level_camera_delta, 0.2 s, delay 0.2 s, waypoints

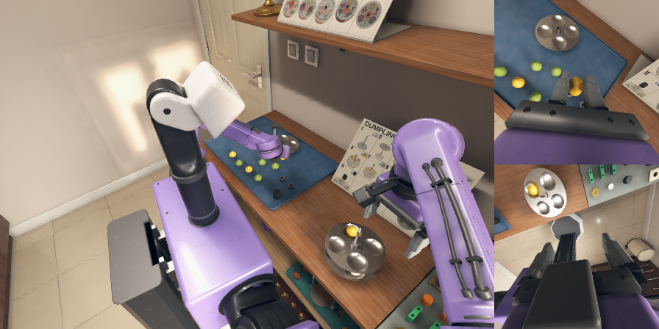R 239 465 303, 0 100 0, 43 0 -90, 94. L 82 696 851, 30 69 66, 91 0 -41, 29. Base. Camera 863, -7 66 75, 99 10 0

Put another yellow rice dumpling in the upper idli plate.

R500500500500500500500 L555492385499531500499 B500500500
